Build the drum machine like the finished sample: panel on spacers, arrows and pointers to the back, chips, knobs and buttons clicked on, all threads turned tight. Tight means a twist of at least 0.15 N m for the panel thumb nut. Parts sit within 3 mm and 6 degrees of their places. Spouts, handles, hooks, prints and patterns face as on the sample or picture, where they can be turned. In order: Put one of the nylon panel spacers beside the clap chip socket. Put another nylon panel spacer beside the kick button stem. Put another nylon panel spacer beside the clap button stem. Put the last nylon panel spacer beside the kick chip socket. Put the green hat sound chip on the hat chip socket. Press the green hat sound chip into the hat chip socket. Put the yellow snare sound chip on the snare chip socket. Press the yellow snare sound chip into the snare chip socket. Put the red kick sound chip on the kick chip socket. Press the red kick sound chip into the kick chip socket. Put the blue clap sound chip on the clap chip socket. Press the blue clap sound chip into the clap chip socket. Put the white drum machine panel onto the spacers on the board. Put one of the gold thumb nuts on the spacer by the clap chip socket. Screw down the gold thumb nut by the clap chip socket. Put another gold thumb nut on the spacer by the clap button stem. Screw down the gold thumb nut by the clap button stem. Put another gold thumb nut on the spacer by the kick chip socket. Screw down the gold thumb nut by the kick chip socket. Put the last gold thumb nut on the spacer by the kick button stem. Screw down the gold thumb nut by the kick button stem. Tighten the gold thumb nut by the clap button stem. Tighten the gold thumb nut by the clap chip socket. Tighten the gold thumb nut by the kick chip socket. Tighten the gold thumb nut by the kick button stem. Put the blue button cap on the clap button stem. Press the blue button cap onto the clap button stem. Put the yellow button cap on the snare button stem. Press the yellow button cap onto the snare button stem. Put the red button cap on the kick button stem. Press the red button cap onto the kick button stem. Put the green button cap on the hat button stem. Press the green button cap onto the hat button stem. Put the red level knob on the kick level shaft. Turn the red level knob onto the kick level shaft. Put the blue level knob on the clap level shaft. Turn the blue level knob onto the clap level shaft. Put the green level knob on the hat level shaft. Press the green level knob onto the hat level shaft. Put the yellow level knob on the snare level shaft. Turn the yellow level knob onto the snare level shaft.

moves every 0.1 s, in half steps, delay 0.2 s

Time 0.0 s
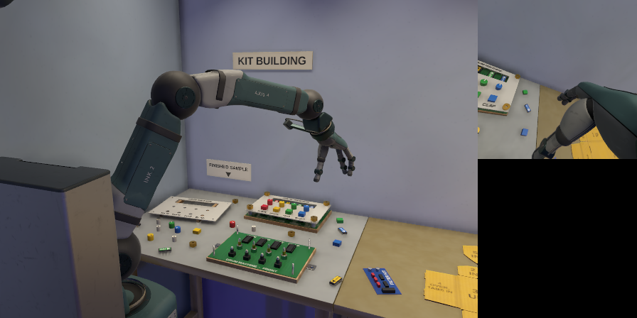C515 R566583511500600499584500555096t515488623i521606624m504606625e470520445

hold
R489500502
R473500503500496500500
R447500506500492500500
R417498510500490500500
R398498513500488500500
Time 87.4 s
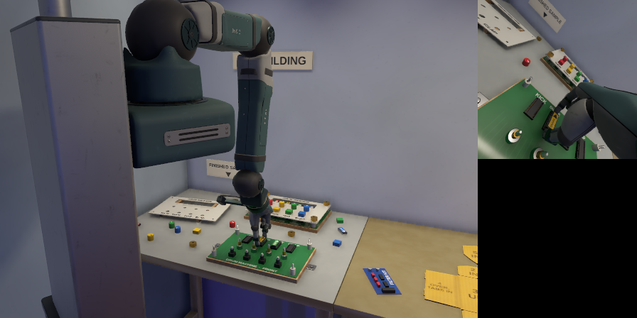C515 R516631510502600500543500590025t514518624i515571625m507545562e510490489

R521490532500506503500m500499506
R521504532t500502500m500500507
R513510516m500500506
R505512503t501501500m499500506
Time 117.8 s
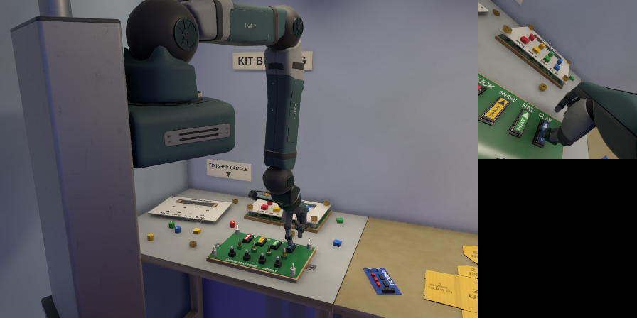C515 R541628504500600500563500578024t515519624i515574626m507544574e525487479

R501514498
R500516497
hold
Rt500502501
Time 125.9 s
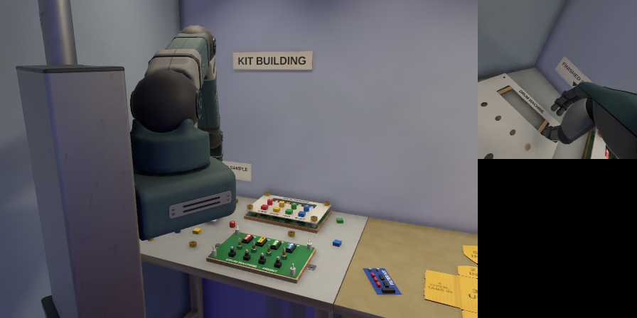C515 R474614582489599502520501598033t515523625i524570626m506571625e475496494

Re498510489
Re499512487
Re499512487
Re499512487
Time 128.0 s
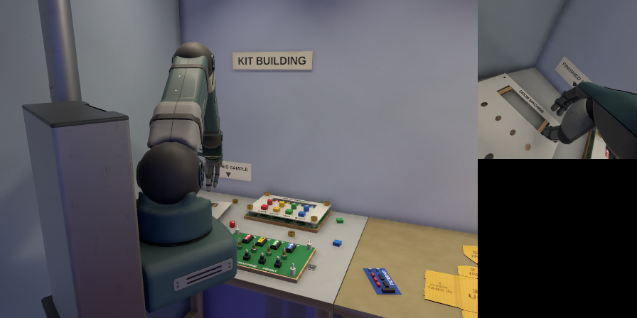C515 R474615582489599501520501598033t515523625i524570626m506571625e475505485

R465508539499498502500
R454514555500496503500
R452534557500496503500
R459548547
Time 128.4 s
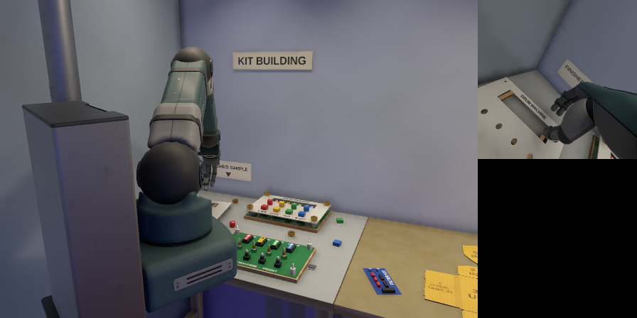C515 R469616588487599501518502598033t515523625i524570626m506571625e472512489

R474546530502498501500
R487532515
R495516504502500501500
hold
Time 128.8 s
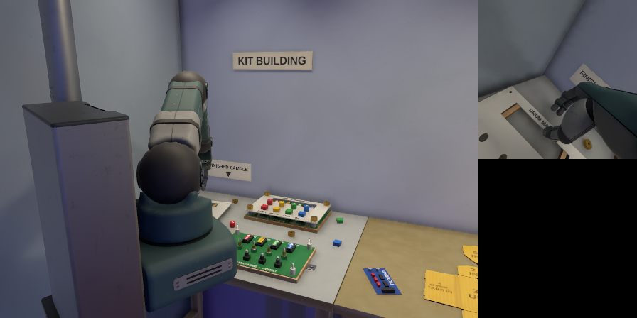C515 R461625597486599500516502599033t515523625i524570626m506571625e469525494

hold
hold
hold
R503512500
R503524500
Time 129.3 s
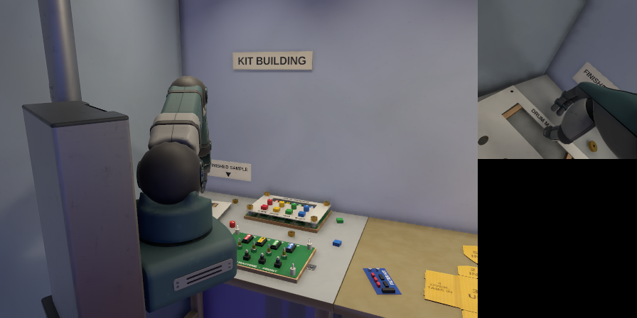C515 R461626597486599501516502599033t515523625i524570626m506571625e469525494

R500530500
R500530500
R501526498
R501520498502502501500
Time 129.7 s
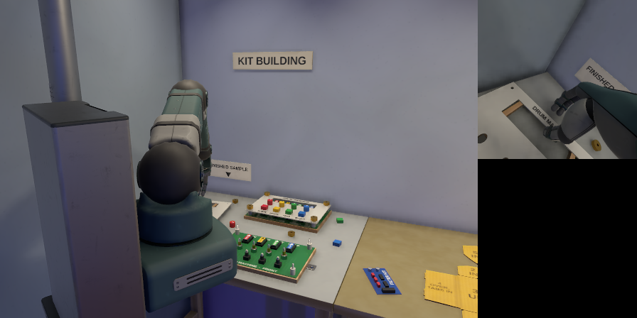C515 R461631597486599501516502599033t515523625i524570626m506571625e469529495

R500512500
R500504500500500500500
hold
hold
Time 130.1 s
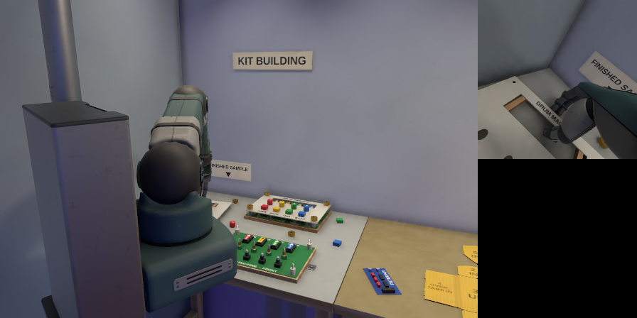C515 R461635597485599501517501598033t515523625i524570626m506571625e469531496

Rt500506500i500494500m500495500
hold
Rt500506500i500494500m500495500
Rt500505500i500494500m500495500
Rt500505500i500499500m500495500
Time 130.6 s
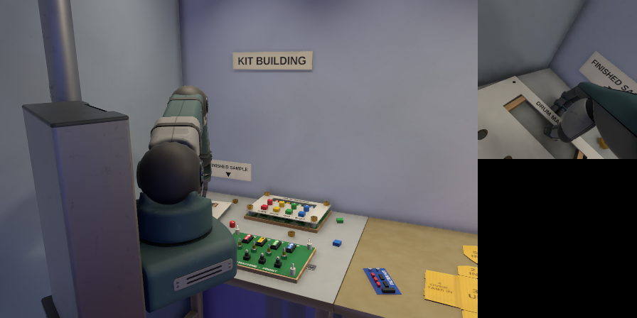C515 R461635597485599501517501599024t515528625i524566626m506567625e469531496

Rt500500499m500495500
Rt500499499i500500499m500495500
Rt500504499i500496499m500499499
Rt501510498i500494498m500498498
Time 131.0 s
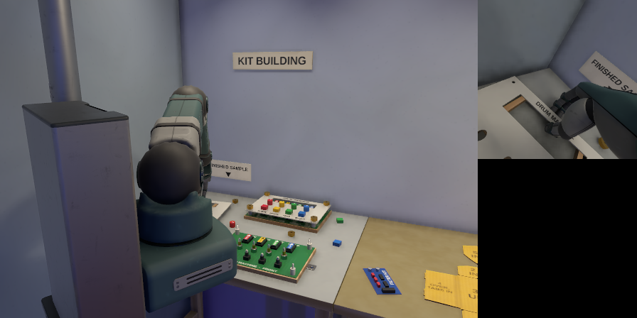C515 R461635597485599501517501599019t515529625i524565626m506562626e469531496

Rt501516497i499492499m500497498
R500498500t501516496i499492498m500495498
Rt501514496
Rt500509497i499492497m500496499
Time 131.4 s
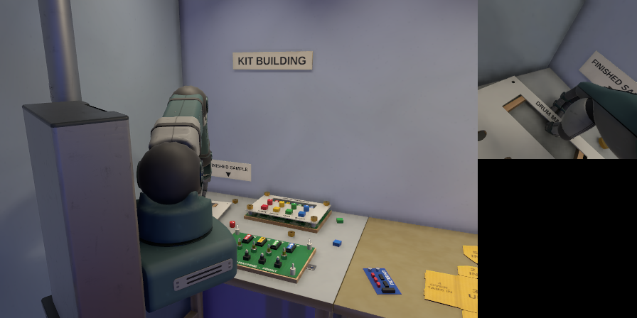C515 R461635597485599501517502599009t516536624i524562626m506559624e469531496

Rt500505498
R498494496497500500500t499504499
R495488489493500500500
R493480483484500501500t500505499
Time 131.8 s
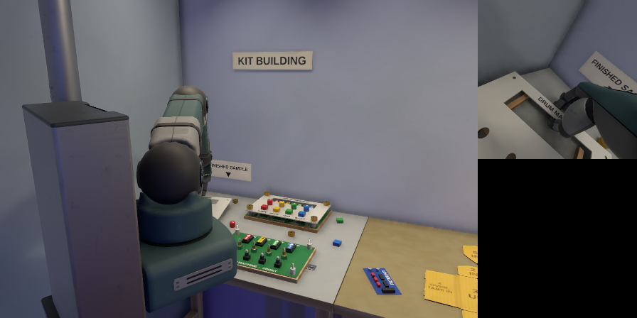C515 R461634597485599500517502598002t516539622i524558624m506555623e469531496

R491472479477502501500i499495499
R490464476470502501500t500506498i499495499m500499500
R491464474467504501500i499495499
R492466473467504501500
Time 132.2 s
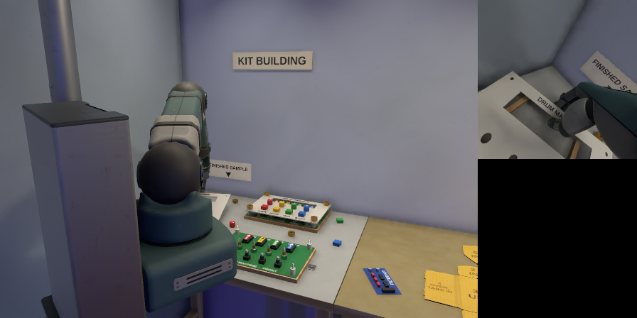C515 R459628591484597482518521596000t515541622i523556624m506554623e469528495

R494466474466504500500t500504499m500499500
R492462473466504500500
R490460469466504500500
R488454462468504500500i500497499m499498499
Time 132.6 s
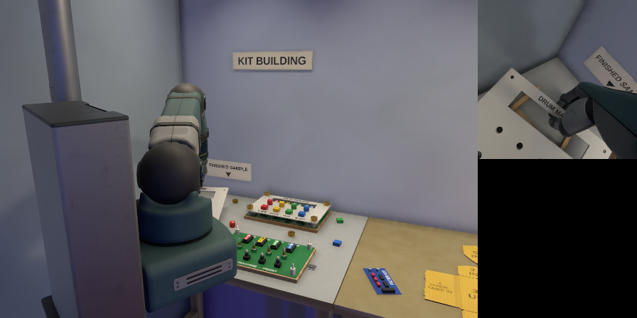C515 R458621585483591462521542588000t515543622i523554623m507554623e468531496

R485448452471504499500
R485452452478504499500t501505499i500498500
R489464460488502499500m500499500
R493478475i499498500m500498500
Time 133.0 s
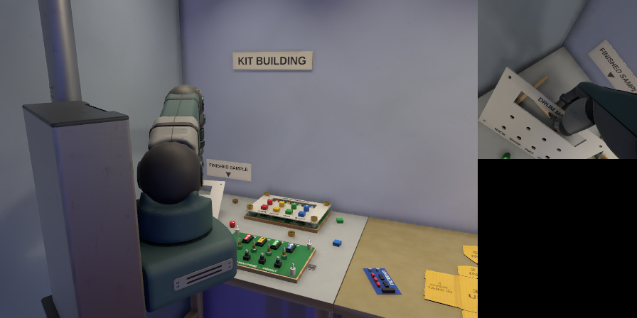C515 R454610574482581444524559577000t515544622i523554624m506553623e466528495

R496490488497500500500t501505498i499496499
R500498497m500497499
Rm500497499
hold
